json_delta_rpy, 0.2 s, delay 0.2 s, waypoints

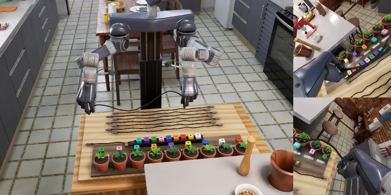R 661 -363 283, -12 -4 -99, 97 -22 -10, 0, tips 16 39 124, 24 49 125, 6 55 126, -10 41 61, -21 40 55. L 646 85 281, -21 -3 -98, -97 7 21, 0, tips 15 -36 125, 22 -45 124, 6 -54 126, -10 -41 60, -21 -40 55. Base. Camera 1816 -194 1125, -82 7 -56, 9 100 -2

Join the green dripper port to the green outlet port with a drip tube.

{"right": {"position": {"x": 63.9, "y": -7.9, "z": -20.5}, "rotation": {"roll": 4.1, "pitch": -7.5, "yaw": -7.6}, "thumb": {"thumb_x": 0.0, "thumb_y": 8.1, "thumb_z": -2.0}, "index": {"index_x": -1.0, "index_y": -3.0, "index_z": -1.0}, "middle": {"middle_x": 0.0, "middle_y": -5.0, "middle_z": -2.0}, "ring": {"ring_x": 0.0, "ring_y": 1.0, "ring_z": -2.0}, "little": {"little_x": -0.3, "little_y": 1.0, "little_z": -3.0}}, "left": {"position": {"x": 49.3, "y": -64.2, "z": -10.0}, "rotation": {"roll": -1.3, "pitch": -2.8, "yaw": 5.0}, "thumb": {"thumb_x": 1.3, "thumb_y": -12.3, "thumb_z": -2.8}, "index": {"index_x": 0.2, "index_y": 1.1, "index_z": 0.0}, "middle": {"middle_x": -0.7, "middle_y": 7.2, "middle_z": -2.4}, "ring": {"ring_x": -1.0, "ring_y": -1.0, "ring_z": -2.0}, "little": {"little_x": 0.0, "little_y": 0.0, "little_z": -1.0}}, "base": {"forward": 0.1, "left": 0.4, "turn_left": 0.0}}
